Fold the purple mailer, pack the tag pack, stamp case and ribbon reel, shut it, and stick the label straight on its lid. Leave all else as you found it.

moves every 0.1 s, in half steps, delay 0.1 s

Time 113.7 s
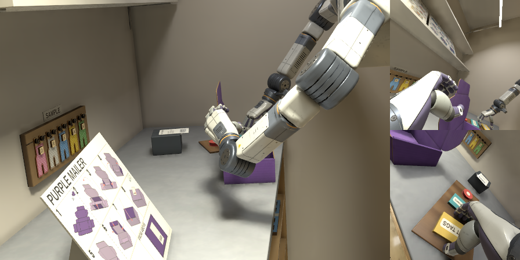C513 R552626738499600500405499469075t514502624i521592626m504592625r488592622l473593608e626516762 L518576599532512594565569469037t515479624i521427625m504427625r487426622l473424609e562539505

L500500500
Rt500504500m500495500r500496500l500494501
Rt500504500i500496500m500495500r500496500l499499499
Rt500504500m500495500r500496500l499501499
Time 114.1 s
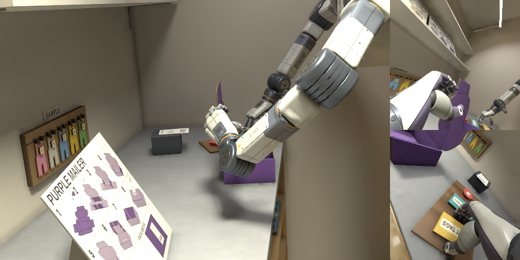C513 R552626738499600500405500469068t515505624i521588626m504587625r488588622l474583611e626516762 L518576599532512594565569469037t515479624i521427625m504427625r487426622l473424609e562539505

Rt500504500i500496500m500495500r500496500l499503498
Rt500505500i500496500m500495500r500495500l499503498
Ri500496500m500495500r500495500l499504498
Rt500505500i500496500m500495500r500495500l499508498
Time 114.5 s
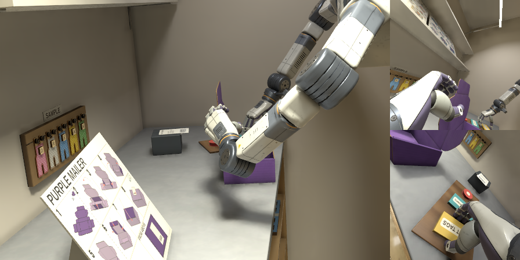C513 R552626738500600500405500469058t515509624i521585626m504581625r488582622l474582611e626516762 L518576599532512594565569469037t515479624i521427625m504427625r487426622l473424609e562539505

Rt500505500i500496500m500495500r500495500
Rt501500500i500495500m500501500r500495500
Rm500501500r500495500
Ri500495500r500500499
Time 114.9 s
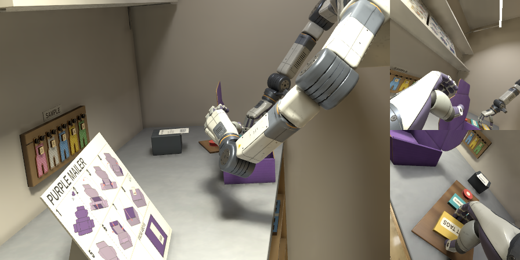C513 R552626738500600500405500469055t515510624i521581626m504579625r488577622l473590609e626516762 L518576599532512594565569469037t515479624i521427625m504427625r487426622l473424609e562539505

Rt499501500i500495500
R502504501i500495500r500501500
Ri500495500
Ri500494500
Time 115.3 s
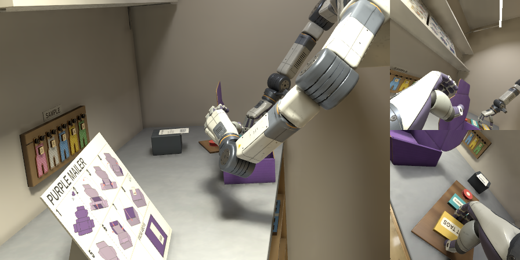C513 R552626738499600500405499469054t515510624i521579626m504579625r488577622l473590609e626516762 L518576599532512594565569469037t515479624i521427625m504427625r487426622l473424609e562539505

Rt500504500i500498500m500499500
Rt500511499i500495499m500497499r500498500
Rt501518498i500492498m500496499
Rt501518498i500490498m500496499r500497499
Rt501518498i500489499m500495500
